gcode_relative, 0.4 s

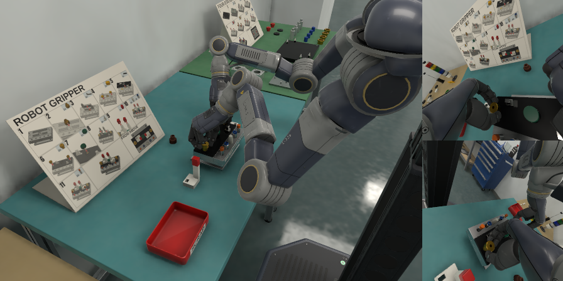R 476 -81 101, 0 0 -100, -51 86 0, 16, tips 15 32 123, 24 65 125, 6 62 124, -10 40 60, -21 39 54. L 475 78 101, 0 0 -100, -83 -56 0, 17, tips 16 -29 124, 23 -61 125, 6 -62 125, -10 -40 61, -21 -39 55. Base. Camera 125 748 701, 35 -71 -62, -90 -44 1

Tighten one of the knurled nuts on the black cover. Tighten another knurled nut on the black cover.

T1 G91 G1 X-1.0 Y0.1 Z0.1 A-0.3 B-0.2 C-38.8 S1.4
T1 M100 (ring) 0.1 0.5 -1.6
T1 M100 (little) -0.9 0.8 -2.4
T2 G91 G1 X0.0 Y0.4 Z-0.6 A-0.1 B0.0 C-39.1 S2.0
T2 M100 (thumb) -0.1 -2.4 -1.5
T2 M100 (index) -0.1 1.0 -0.3
T2 M100 (middle) 0.2 1.1 -0.6
T2 M100 (ring) 0.2 -0.7 -2.8
T2 M100 (little) -0.7 -0.6 -2.8
